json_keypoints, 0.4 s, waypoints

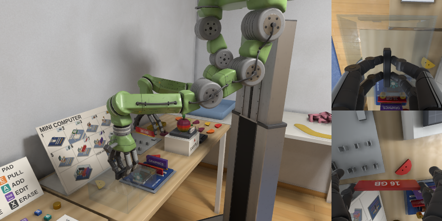R 380 -266 140, 0 0 -100, -55 84 0, 126, tips 18 -86 139, 18 86 139, -18 72 145, -18 -72 145. L 589 150 148, 0 0 -100, 66 -75 0, 8, tips 18 12 146, 18 -12 146, -18 -11 146, -18 13 146. Base. Camera 728 961 616, -33 -90 -28, -94 34 1
{"right": {"points": [380.5, -265.5, 260.1, 420.6, -326.8, 140.2, 340.3, -204.7, 140.0], "thumb": [18.5, -86.3, 138.9], "index": [18.4, 86.2, 139.2], "middle": [-18.4, 72.5, 145.2], "ring": [-18.4, -71.9, 145.4]}, "left": {"points": [588.7, 150.5, 267.9, 597.9, 139.5, 147.9, 579.4, 160.5, 147.9], "thumb": [18.5, 12.1, 146.1], "index": [18.4, -11.9, 146.0], "middle": [-18.4, -11.4, 146.1], "ring": [-18.4, 12.9, 146.5]}, "base": [0.0, 0.0, 0.000]}

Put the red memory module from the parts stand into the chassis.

{"right": {"points": [377.6, -226.1, 266.9, 442.8, -259.2, 147.0, 312.4, -193.2, 146.9], "thumb": [18.1, -86.3, 139.0], "index": [18.4, 86.9, 138.8], "middle": [-18.4, 53.0, 150.3], "ring": [-18.4, -52.3, 150.2]}, "left": {"points": [588.2, 149.2, 268.9, 595.4, 142.2, 148.9, 582.2, 157.3, 148.9], "thumb": [18.4, -5.3, 137.6], "index": [18.4, 12.4, 133.7], "middle": [-18.4, 12.5, 133.8], "ring": [-18.4, -6.4, 138.2]}, "base": [-0.1, 0.5, 0.000]}
